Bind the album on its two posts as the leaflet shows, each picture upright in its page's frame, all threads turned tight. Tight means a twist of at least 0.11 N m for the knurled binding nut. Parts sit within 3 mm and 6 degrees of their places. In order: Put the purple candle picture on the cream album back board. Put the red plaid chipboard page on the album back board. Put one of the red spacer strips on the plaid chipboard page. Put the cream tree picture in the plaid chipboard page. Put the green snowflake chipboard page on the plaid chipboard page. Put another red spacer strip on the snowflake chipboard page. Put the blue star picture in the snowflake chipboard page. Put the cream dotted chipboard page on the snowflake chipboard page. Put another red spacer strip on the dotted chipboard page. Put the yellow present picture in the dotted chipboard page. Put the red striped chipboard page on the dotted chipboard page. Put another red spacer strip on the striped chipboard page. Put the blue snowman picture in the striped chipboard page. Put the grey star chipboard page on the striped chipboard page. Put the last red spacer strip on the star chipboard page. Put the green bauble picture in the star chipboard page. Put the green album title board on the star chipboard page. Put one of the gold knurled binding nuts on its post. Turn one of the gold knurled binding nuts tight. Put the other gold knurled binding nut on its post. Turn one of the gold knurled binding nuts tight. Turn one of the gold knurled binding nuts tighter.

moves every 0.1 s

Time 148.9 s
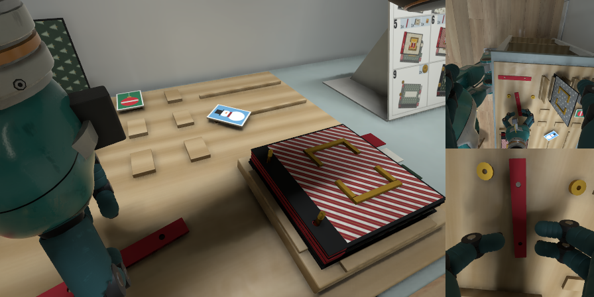C542 R473547270500600501443499582029t500476630i512523631m488523631e540496303 L403473238500600500462500592126t500575645i512426647m488426647e379433170 E478542

R498518497
R500510500
hold
R500500500
hold
R500501500
R500506501
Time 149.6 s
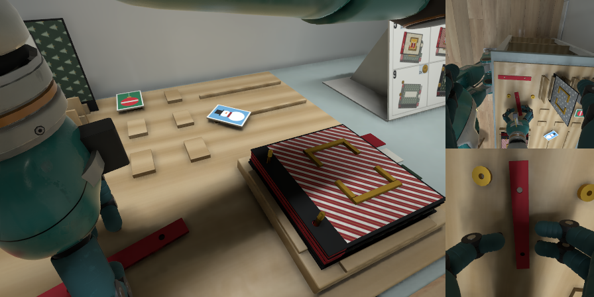C542 R473551269500600500444499583029t500476630i512523631m488523631e540499302 L403473238500600500462500592126t500575645i512426647m488426647e379433170 E478542

R500512501499500500500
R500513501
R500512501500501500500
R500510500
R500508500
